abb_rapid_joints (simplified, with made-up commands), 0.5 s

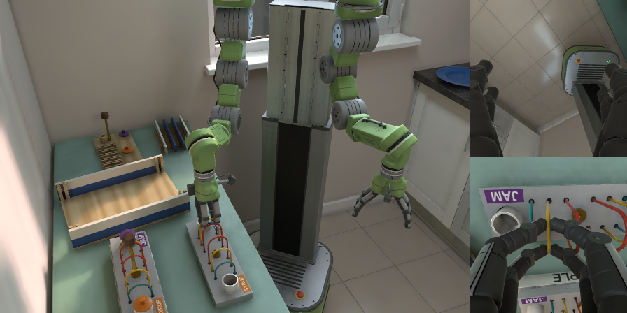R joints -10 14 18 80 131 137 98, 553 -102 109, 8 6 -100, 75 65 10, 0, tips 18 -8 146, 18 8 147, -18 8 147, -18 -8 146. L joints 32 -32 70 73 56 -142 114, 371 378 127, 0 0 -100, 0 -100 0, 126, tips 18 74 147, 18 -74 147, -18 -74 147, -18 74 147. Torso joints 835. Base. Camera 1428 335 974, -78 -31 -55, -36 93 -1
T_ROB_R: MoveAbsJ [-9.9,14.4,18.3,79.7,131.1,137.0,98.0], v10, fine, tool0;
T_ROB_R: g_MoveTo 0.0;
T_ROB_R: Set_thumb [18.3,-8.0,146.2];
T_ROB_R: Set_index [18.4,8.0,146.9];
T_ROB_R: Set_middle [-18.4,7.8,146.7];
T_ROB_R: Set_ring [-18.4,-8.4,146.3];
T_ROB_L: MoveAbsJ [32.0,-32.2,69.8,72.5,55.7,-142.3,113.7], v10, fine, tool0;
T_ROB_L: g_MoveTo 126.1;
T_ROB_L: Set_thumb [18.4,74.0,146.6];
T_ROB_L: Set_index [18.4,-74.1,146.5];
T_ROB_L: Set_middle [-18.4,-74.1,146.5];
T_ROB_L: Set_ring [-18.4,74.1,146.5];
Set_torso [835.5];
Set_base [0.0,0.0,0.0];

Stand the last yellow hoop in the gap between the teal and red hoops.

T_ROB_R: MoveAbsJ [-9.8,14.7,17.5,79.4,132.0,135.7,98.8], v10, fine, tool0;
T_ROB_R: Set_thumb [18.3,-1.8,143.5];
T_ROB_R: Set_index [18.4,-2.1,142.8];
T_ROB_R: Set_middle [-18.4,-2.7,142.0];
T_ROB_R: Set_ring [-18.4,0.6,142.2];
T_ROB_L: MoveAbsJ [31.9,-32.0,69.8,72.3,55.7,-142.3,113.8], v10, fine, tool0;
Set_base [-0.2,0.0,0.0];
